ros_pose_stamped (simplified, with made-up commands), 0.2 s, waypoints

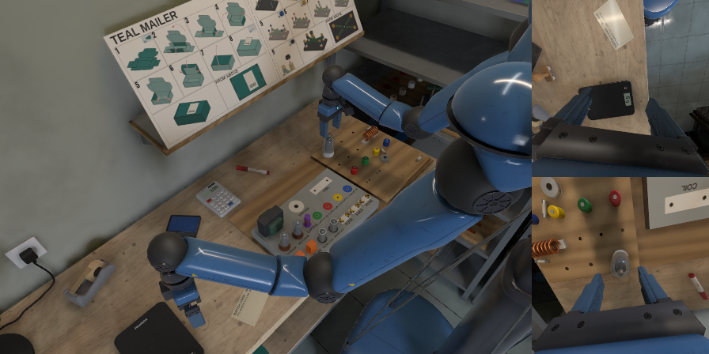R 583 -305 971, 0 0 -100, 17 99 0, 61. L 501 495 1046, 0 0 -100, -86 50 0, 94. Base. Camera 85 670 1880, 44 -52 -73, -80 -59 -7
right_pose: {position: {x: 0.5830, y: -0.3054, z: 0.9712}, orientation: {x: -0.086, y: -0.996, z: 0.000, w: 0.002}}
right_gripper: {position: 0.0608}
left_pose: {position: {x: 0.5008, y: 0.4949, z: 1.0459}, orientation: {x: 0.499, y: -0.867, z: -0.001, w: 0.002}}
left_gripper: {position: 0.0940}
base: {forward: 0.0000, left: 0.0000, turn_left: 0.000}

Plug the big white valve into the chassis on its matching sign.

right_pose: {position: {x: 0.5832, y: -0.3054, z: 0.9670}, orientation: {x: -0.086, y: -0.996, z: 0.000, w: 0.001}}
left_pose: {position: {x: 0.5006, y: 0.4949, z: 1.0459}, orientation: {x: 0.499, y: -0.867, z: -0.001, w: 0.002}}
base: {forward: 0.0000, left: 0.0001, turn_left: 0.000}
